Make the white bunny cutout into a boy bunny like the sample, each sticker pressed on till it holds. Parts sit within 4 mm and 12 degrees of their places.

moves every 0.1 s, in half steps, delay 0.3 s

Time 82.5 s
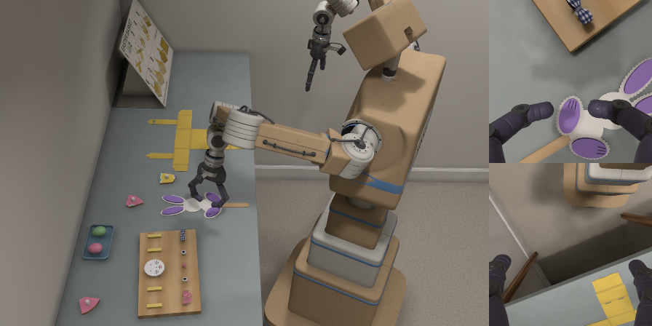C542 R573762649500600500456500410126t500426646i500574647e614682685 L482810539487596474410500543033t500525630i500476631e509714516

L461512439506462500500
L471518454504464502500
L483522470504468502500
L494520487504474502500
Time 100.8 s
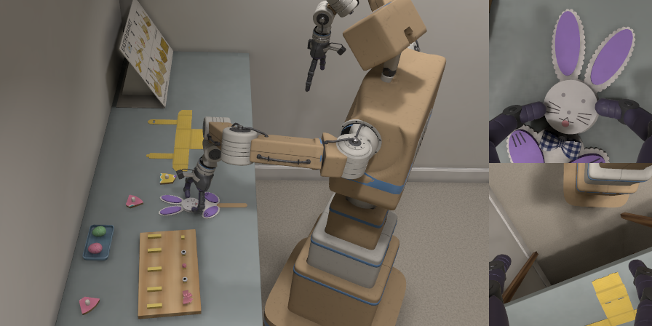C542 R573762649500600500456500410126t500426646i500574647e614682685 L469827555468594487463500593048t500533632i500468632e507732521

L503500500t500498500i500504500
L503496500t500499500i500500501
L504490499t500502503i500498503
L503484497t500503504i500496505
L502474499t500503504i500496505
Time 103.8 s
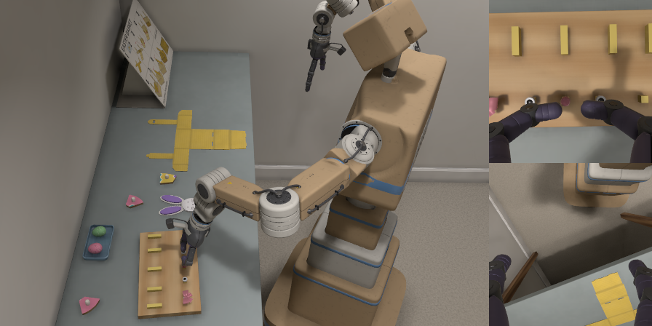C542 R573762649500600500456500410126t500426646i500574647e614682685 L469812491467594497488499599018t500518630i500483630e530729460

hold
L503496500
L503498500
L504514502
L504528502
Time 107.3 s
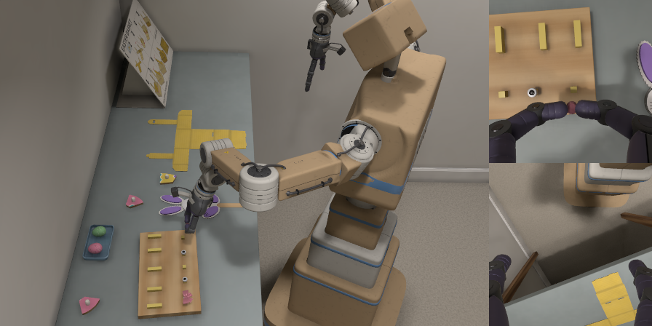C542 R573762649500600500456500410126t500426646i500574647e614682685 L470808520466594497492500600006t500513630i500490631e518724475

L507516607501504502500
L506534587501504502500
L505550564501504502500e487528571
L503548534
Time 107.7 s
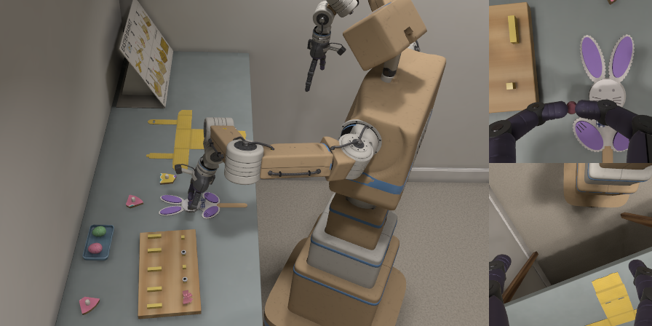C542 R573762649500600500456500410126t500426646i500574647e614682685 L470810546466594498495500600006t500513630i500490631e508723501

L503536513500502500500t500496498i500505498
L503520500500502500500t500497498
Li500504498
hold
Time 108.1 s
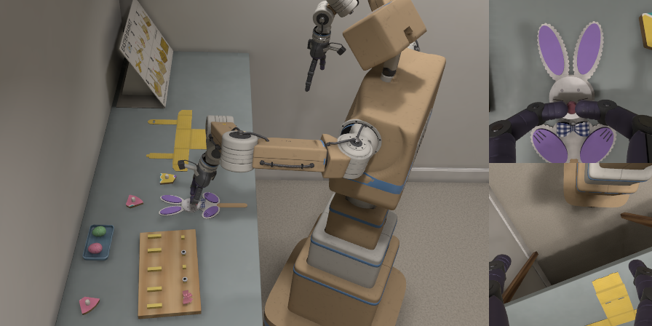C542 R573762649500600500456500410126t500426646i500574647e614682685 L471820556466594498497501600006t500513630i500490631e507728511

hold
L502512499
L502528499
L503528497
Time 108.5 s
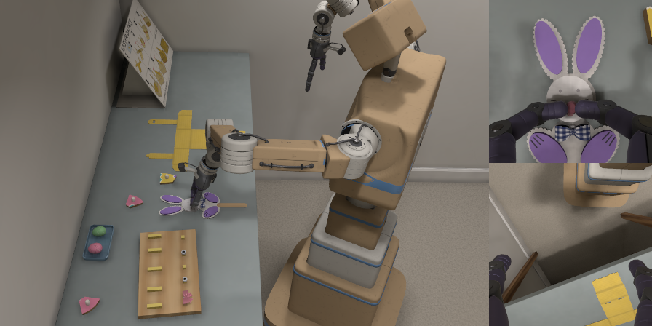C542 R573762649500600500456500410126t500426646i500574647e614682685 L471821555466594499497500600006t500513630i500490631e506729511

L504516499
L503506500
Li500505498
Lt500497499i500506498
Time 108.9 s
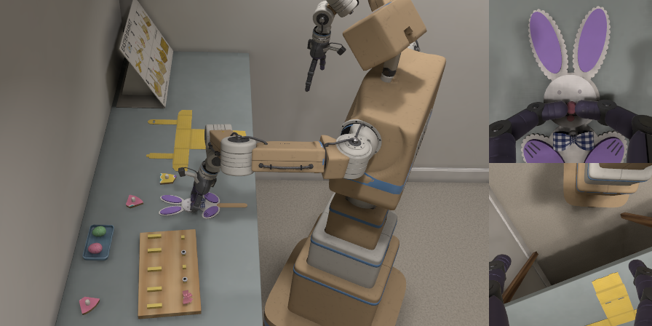C542 R573762649500600500456500410126t500426646i500574647e614682685 L471826555466594499497500600006t500513630i500490631e506732512

Li500507497
Li500506498
Lt500499499i500502499
L502500499t500501500i500499500
L503498500t500504500i500497500
L503494500t500505500i500495500
L503494503
L501494504i500496500
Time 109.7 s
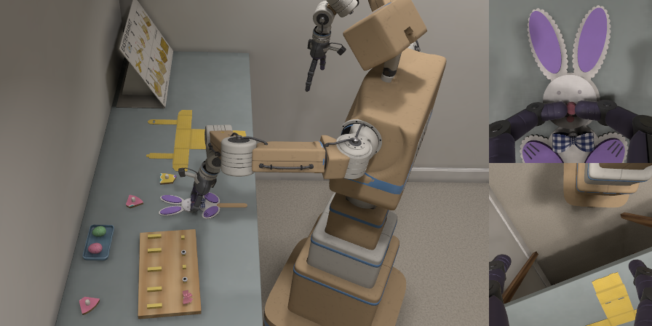C542 R573762649500600500456500410126t500426646i500574647e614682685 L471826555466594499497500600007t500513629i500489630e506732512

L502496506t500500501
L502496506t500500501
L502498506
hold
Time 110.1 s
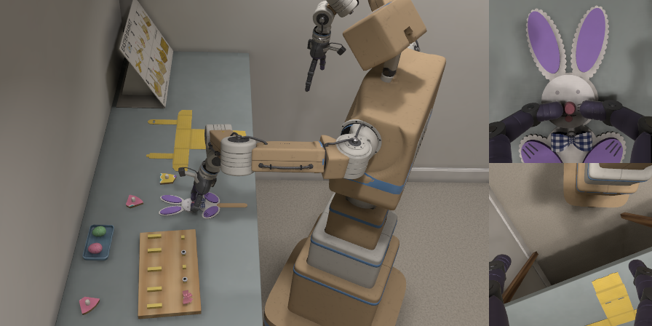C542 R573762649500600500456500410126t500426646i500574647e614682685 L471826556466594499497500600016t500517629i500485630e506732512

L503496503
Li500500501
hold
hold
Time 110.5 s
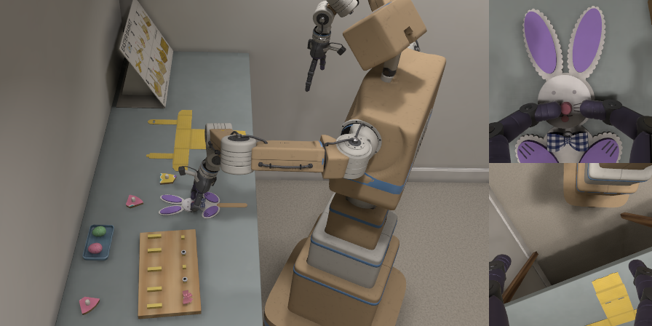C542 R573762649500600500456500410126t500426646i500574647e614682685 L471826557466594499497500600018t500517630i500483630e506732513

L502496496t500501500i500499500
L502494493
L502488493
L502480496
L502466496
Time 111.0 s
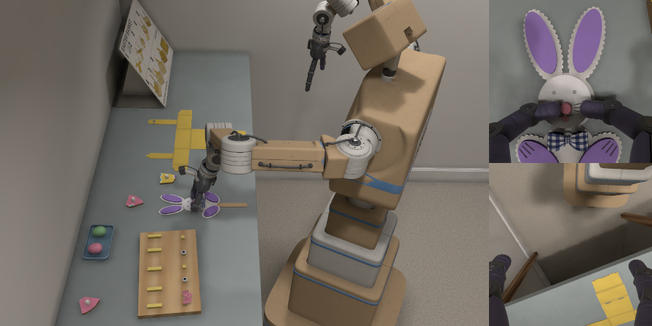C542 R573762649500600500456500410126t500426646i500574647e614682685 L471826557466594499497500600018t500518630i500483631e506732513

L502452490
L501434467
L499428443
L497446419
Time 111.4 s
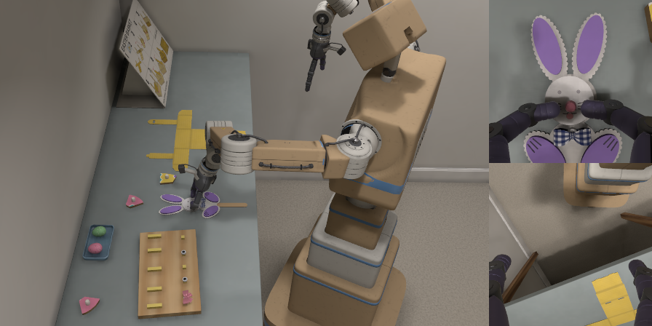C542 R573762649500600500456500410126t500426646i500574647e614682685 L471822556466594499497500600020t500518630i500482631e506730512

L497470400
L495486389500500500500
L494494387e538500405
L495498392
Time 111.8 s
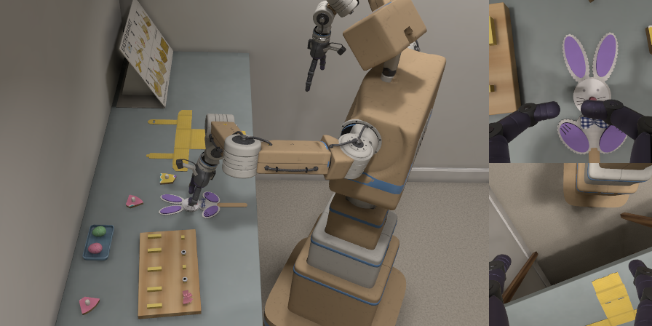C542 R573762649500600500456500410126t500426646i500574647e614682685 L470809545465594499497500600020t500518630i500482631e509723499

L496500393
L497508400
L497518413
L498524442
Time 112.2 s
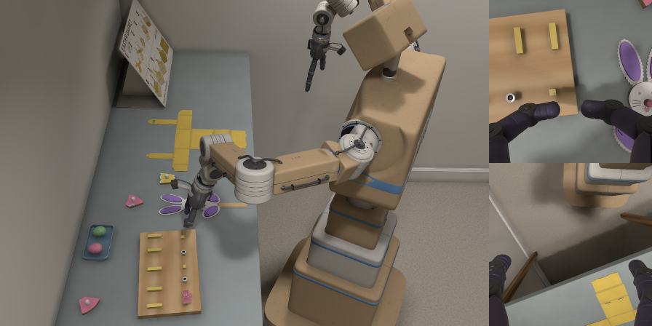C542 R573762649500600500456500410126t500426646i500574647e614682685 L468808521466594500498499600020t500518630i500482631e517723478

L501524470
L502514490
L503504497
hold
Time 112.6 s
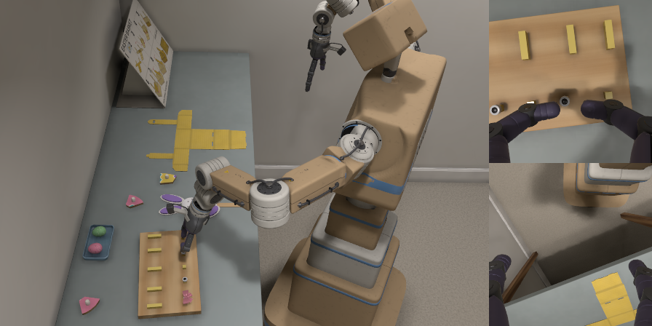C542 R573762649500600500456500410126t500426646i500574647e614682685 L467813502466594500498500600020t500518630i500482631e525728465

hold
hold
hold
L503496503
